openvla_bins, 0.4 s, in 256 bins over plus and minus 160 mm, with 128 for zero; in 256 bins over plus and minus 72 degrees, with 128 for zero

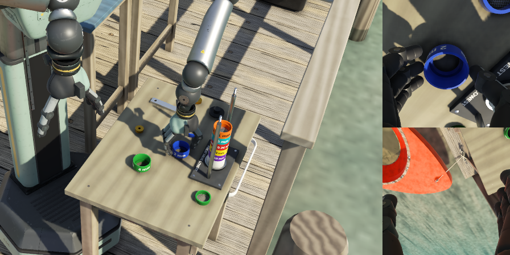R -286 -25 1275, -11 71 70, 72 -42 55, 126, tips 0 -75 145, 23 74 147, 0 74 147, -23 74 147. L -34 60 1801, -11 71 70, 98 -3 18, 58, tips 0 39 145, 23 -38 147, 0 -37 147, -23 -38 147. Base. Camera 1334, 11 -71 -70

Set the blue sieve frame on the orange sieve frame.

128 128 128 128 128 128 255 128 128 128 128 128 128 128 128 128 128 128 128 127 132 131 128 128 128 78 128 120 126 128 133 127 128 132 127 128 134 127 128 128 128
